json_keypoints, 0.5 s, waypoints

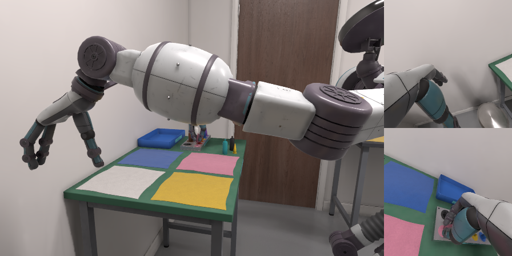R 844 -228 67, 0 1 -100, 94 -34 -1, 6, tips 22 43 153, 30 69 155, 5 69 155. L 954 610 216, 0 0 -100, -98 -20 0, 119, tips 21 13 152, 30 -130 154, 6 -130 154. Base. Camera 535 1078 413, 25 -95 -21, -97 -25 0
{"right": {"points": [844.0, -228.2, 186.8, 831.4, -223.2, 66.9, 855.7, -231.9, 66.7], "thumb": [21.9, 43.1, 152.9], "index": [29.8, 69.3, 154.6], "middle": [5.4, 69.4, 154.6]}, "left": {"points": [954.6, 609.6, 335.8, 886.2, 595.9, 216.0, 1022.4, 623.5, 215.6], "thumb": [21.4, 13.5, 151.9], "index": [29.9, -129.6, 153.6], "middle": [5.8, -130.1, 154.5]}, "base": [0.0, 0.0, 0.000]}

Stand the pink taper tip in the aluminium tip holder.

{"right": {"points": [843.0, -228.0, 178.2, 833.1, -224.1, 58.2, 852.0, -230.8, 58.1], "thumb": [21.9, 48.4, 151.3], "index": [29.4, 66.3, 153.0], "middle": [5.9, 66.8, 153.6]}, "left": {"points": [954.7, 609.6, 335.7, 886.2, 595.9, 215.9, 1022.4, 623.5, 215.6]}, "base": [-0.1, -0.1, 0.000]}
